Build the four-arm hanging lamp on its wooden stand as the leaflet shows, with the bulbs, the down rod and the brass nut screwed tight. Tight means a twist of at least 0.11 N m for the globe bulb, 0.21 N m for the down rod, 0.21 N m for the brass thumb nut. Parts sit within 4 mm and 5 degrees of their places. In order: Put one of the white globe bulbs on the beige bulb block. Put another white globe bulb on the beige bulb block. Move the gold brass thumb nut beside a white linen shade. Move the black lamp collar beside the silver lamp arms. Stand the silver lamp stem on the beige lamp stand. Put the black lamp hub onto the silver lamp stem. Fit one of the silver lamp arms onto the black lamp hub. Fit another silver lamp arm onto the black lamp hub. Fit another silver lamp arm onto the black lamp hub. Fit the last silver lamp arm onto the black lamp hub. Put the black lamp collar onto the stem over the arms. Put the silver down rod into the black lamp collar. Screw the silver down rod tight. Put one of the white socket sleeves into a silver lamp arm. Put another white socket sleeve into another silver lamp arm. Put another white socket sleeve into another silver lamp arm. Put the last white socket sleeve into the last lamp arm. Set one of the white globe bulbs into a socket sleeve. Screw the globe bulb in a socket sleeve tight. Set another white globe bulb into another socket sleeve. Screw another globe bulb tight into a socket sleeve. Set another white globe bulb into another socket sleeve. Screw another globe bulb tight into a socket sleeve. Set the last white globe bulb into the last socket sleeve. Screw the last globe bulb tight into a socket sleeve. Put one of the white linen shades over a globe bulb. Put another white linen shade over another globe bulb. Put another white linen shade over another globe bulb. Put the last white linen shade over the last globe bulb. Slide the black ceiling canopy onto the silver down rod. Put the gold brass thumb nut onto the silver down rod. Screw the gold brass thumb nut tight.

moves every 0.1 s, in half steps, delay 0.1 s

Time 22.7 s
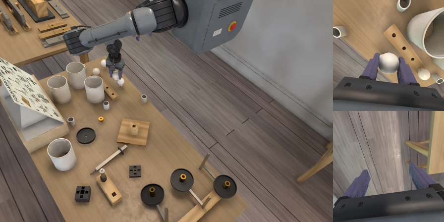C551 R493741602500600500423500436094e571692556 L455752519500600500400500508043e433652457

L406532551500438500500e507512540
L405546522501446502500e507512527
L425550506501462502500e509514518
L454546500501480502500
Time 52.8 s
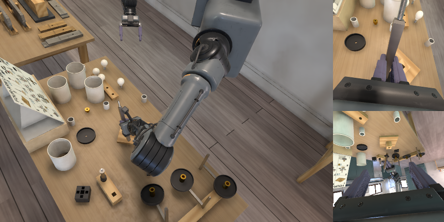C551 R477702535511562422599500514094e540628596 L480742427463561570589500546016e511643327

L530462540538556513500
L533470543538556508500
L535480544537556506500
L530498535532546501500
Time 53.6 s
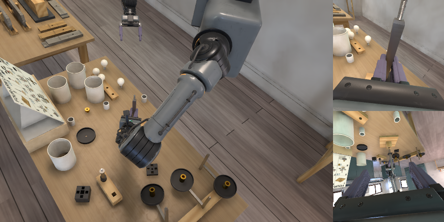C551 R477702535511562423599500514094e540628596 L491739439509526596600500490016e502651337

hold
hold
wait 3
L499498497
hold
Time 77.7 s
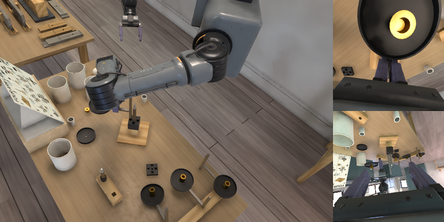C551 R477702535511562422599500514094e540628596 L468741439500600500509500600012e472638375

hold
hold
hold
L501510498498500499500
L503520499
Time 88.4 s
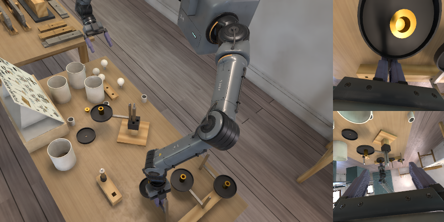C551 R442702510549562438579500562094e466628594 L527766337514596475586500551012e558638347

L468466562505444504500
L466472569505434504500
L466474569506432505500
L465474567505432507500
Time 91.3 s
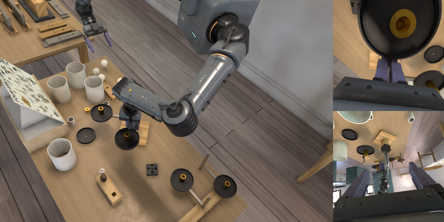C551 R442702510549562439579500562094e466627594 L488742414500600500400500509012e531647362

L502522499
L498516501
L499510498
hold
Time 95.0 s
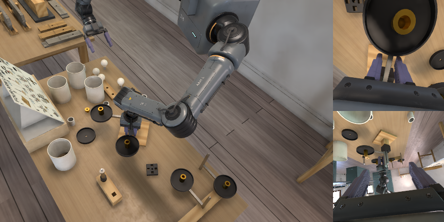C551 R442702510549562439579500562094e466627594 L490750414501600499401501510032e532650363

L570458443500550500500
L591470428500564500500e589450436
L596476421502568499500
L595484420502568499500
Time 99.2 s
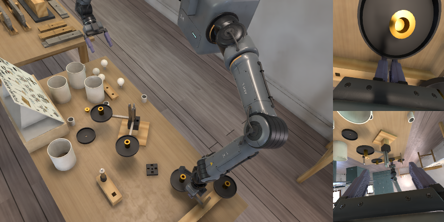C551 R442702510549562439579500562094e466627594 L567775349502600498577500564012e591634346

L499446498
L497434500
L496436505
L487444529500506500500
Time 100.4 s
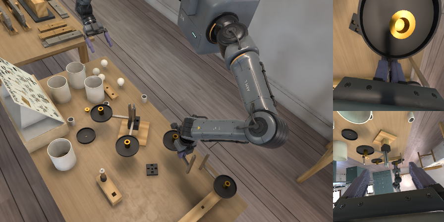C551 R442702510549562439579500562094e466627594 L549749392500600499590500543012e584633345

L452478615500518500500
L452478615502520499500
L451478614502520499500
L451478614500518500500e337552568
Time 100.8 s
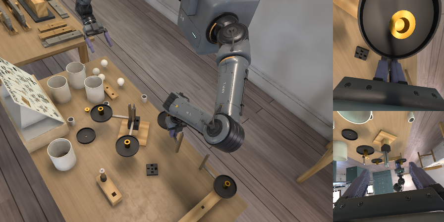C551 R442702510549562439579500562094e466627594 L538745417500600499596500529012e555646351

L451478617500518500500e338544589
L451476617502518499500e339516605
L450476615502520499500e335476623
L442478608500520500500e350448630
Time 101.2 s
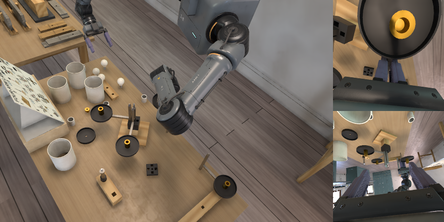C551 R442702510549562439579500562094e466628594 L527740443500600499599500515012e518649374

L432482601500520500500e382436624
L415486583502520499500e426446592
L397490562502520499500
L387496542503520500500
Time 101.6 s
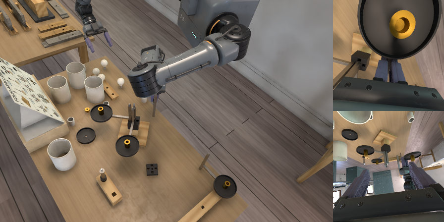C551 R442702510549562439579500562094e466627594 L509737461501600499600499500012e500638396

L394502524503518500500
L429510494501510502500
L468518469501504502500
L492522471
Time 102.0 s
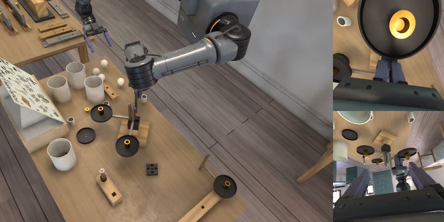C551 R442702510549562439579500562094e466627594 L493739462500600500600500491012e499636397

L498518487e511520487
hold
L500502500
hold
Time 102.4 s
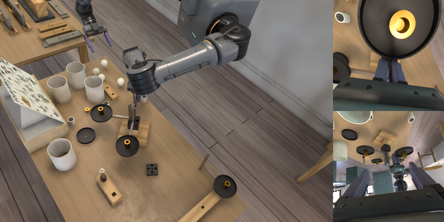C551 R442702510549562439579500562094e466628594 L492741460500600500600500491012e501639395

hold
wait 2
L501500502
hold
hold
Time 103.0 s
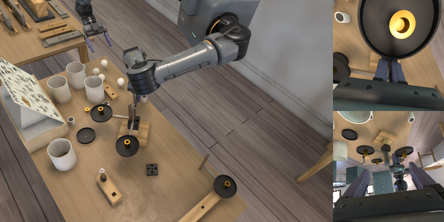C551 R442702510549562439579500562094e466628594 L493742460500600500600500491012e501639395

hold
L499508498
L499518498499502498500
L500518500
L500514500
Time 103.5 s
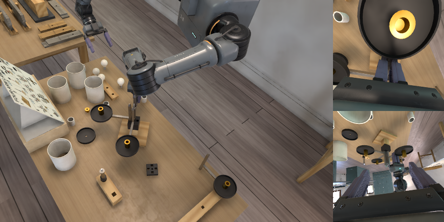C551 R442702510549562439579500562094e466628594 L493744460501600499600499490012e501640396

L500508500
hold
hold
L500526500
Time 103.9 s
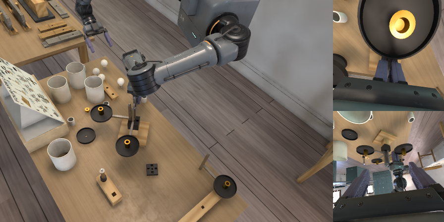C551 R442702510549562439579500562094e466628594 L493746460501600499600499490012e501641396

L500550500
L501546502
L500530500
L499514498
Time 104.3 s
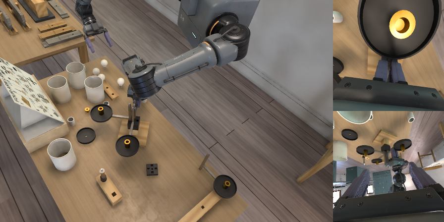C551 R442702510549562439579500562094e466628594 L493754460501600499599499490012e502647398

L500504500
hold
hold
L499500498500500500520
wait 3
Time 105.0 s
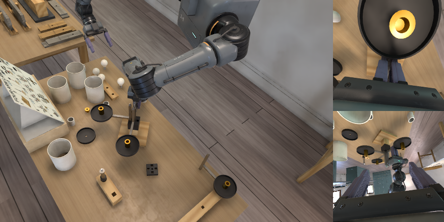C551 R442702510549562439579500562094e466628594 L493756460501600499600499490012e502647399

hold
hold
L501500502
hold
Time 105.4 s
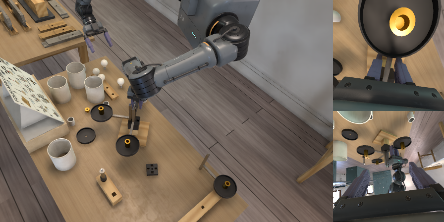C551 R442702510549562439579500562094e466628594 L493756460501600499600499490032e502647399

hold
L501472502
L501444502
L499436498
L499444498
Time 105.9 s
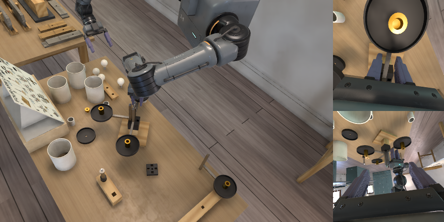C551 R442702510549562438579500562094e466628594 L493746460501600499600499490032e501642396

L500468500
L501490502
hold
L500500500
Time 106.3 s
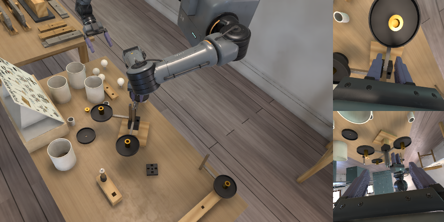C551 R442702510549562439579500562094e466628594 L493742460501600499600499490032e500639396

R500498500
R500490500e500492500 L500490500e500490500
R500474500e500476500 L500474500e500474500
R500462500e500464500 L498460501e500462500
R499458498e500460500 L500458500e500458500
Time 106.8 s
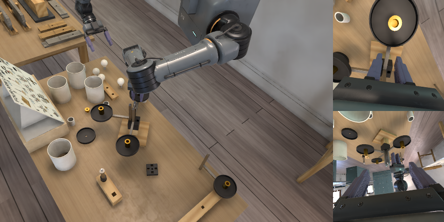C551 R442698510549562439579500562094e466623594 L493738460501600499600499490032e500634396

R500464500e499462498 L502466499e500462500
R500478500e499476498 L500480500e500476500
hold
hold
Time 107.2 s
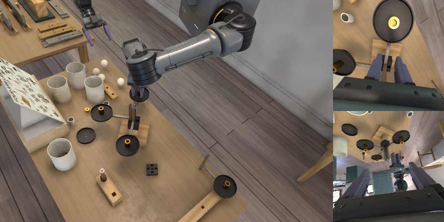C551 R442692510549562439579500562094e466618594 L493732460501600499600499490032e500629396

hold
hold
hold
L531500495500480500505
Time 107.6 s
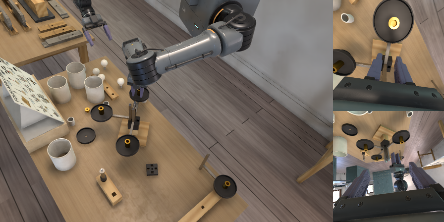C551 R442692510549562439579500562094e466618594 L493732460501600499600499490032e500629396

L565500488500460500500
L593500482500442500500
L611500480500428500500
L618500472500422500500
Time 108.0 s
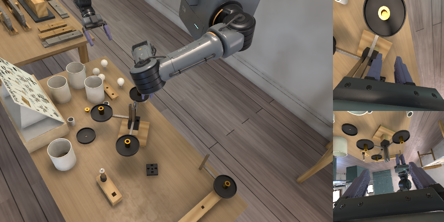C551 R442692510549562439579500562094e466618594 L511731456501600500595499531037e506635389

L618500465500420500500e527516469
L613500456500420500500e528508467
L609500446499420498500e545520453
L608502438499418498500e576534431
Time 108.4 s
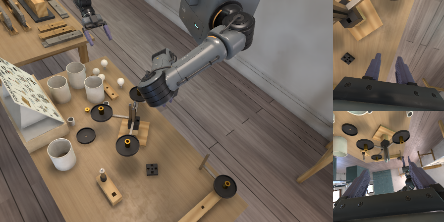C551 R442692510548562438579500562094e466618594 L537731447501600500560499580037e514639379

L601502432500420500500e601528415
L590500433500428500500e617508409
L579500436499436498500e633490404
L572500439499440498500e658468404
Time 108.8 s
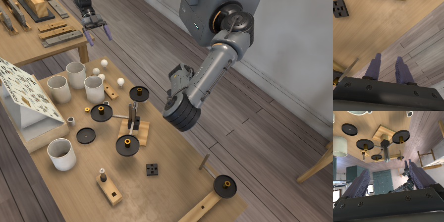C551 R442692510548562438579500562094e466617594 L557731432501600501508499600037e540641359

L568500444500446500500e680448418
L564500449500450500500
L562500449500450500500
L562500446501446502500
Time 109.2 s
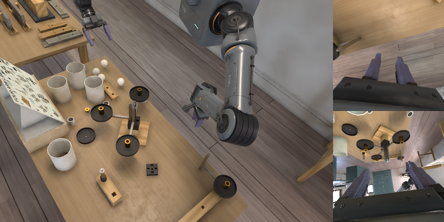C551 R442692510549562438579500562094e466618594 L572732420502600500467500594037e580628346

L565500443501444502500
L572500436501436502500
Re500498500 L582502426501428502500e605404533
L585508419500422503500e554416523
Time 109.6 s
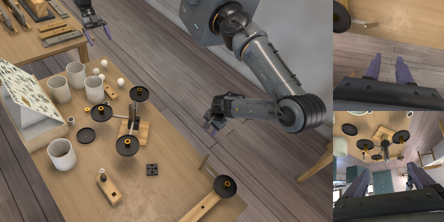C551 R442692510549562438579500562094e466617594 L587732406501600502427500569037e611609350

L580518416498416501500e520436510
L559532421500418500500e494474499
L537548432500420500500
L517564438500420500500
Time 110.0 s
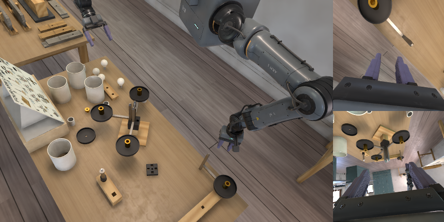C551 R442692510549562438579500562094e466617594 L601739388500600501401499512037e612602351

L499580444500418500500
L483588448502420499500
L470592455502426499500
L469580463499438498500
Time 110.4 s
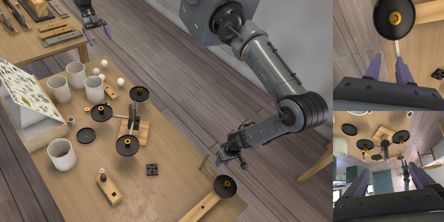C551 R442692510549562439579500562094e466617594 L598758377499600502411500454037e604617348

L476562473499454498500
L487536482500472500500
hold
L500502500
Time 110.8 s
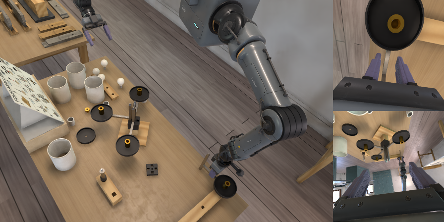C551 R442692510549562439579500562094e466617594 L595767373499600501424500435037e600624348

L500500500
L500500500
L501514502
L503534505499500498500
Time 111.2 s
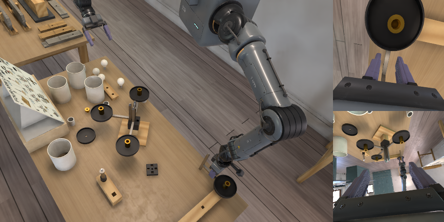C551 R442692510549562439579500562094e466617594 L595768373499600501424500435037e599626348

L502544506
L500542503
L500528500
hold
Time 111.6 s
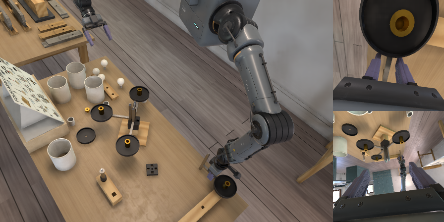C551 R442692510549562439579500562094e466617594 L595776374499600501424500435037e596634350

hold
L499498498500500500464
hold
hold
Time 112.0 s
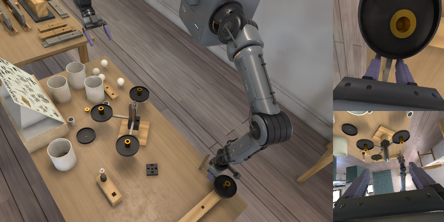C551 R442692510549562439579500562094e466617594 L595776374499600501424500435037e596634350

hold
hold
hold
hold
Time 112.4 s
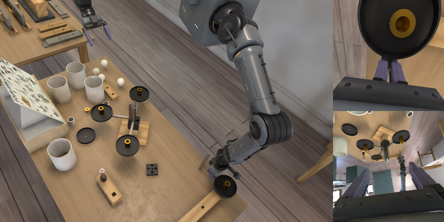C551 R442692510549562439579500562094e466617594 L595776374499600501424500435012e596634350

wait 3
L500474500
L500448500
L502436499
L497436502500498500500
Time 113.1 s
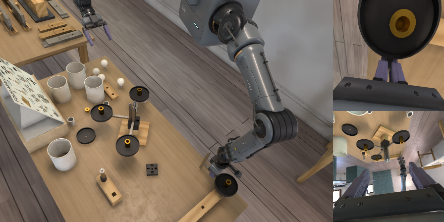C551 R442692510549562439579500562094e466617594 L595769373499600501424500435012e600625348

L480444517500494500500
L459456532500488500500
L434466552500482500500
L416470568500476500500
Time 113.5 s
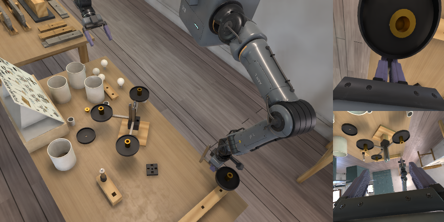C551 R442692510549562438579500562094e466617594 L589758379499600500429500430012e602619348

L408472574500474500500
L406472575500474500500e457536494
L406472575500472500500
L406472572500472500500
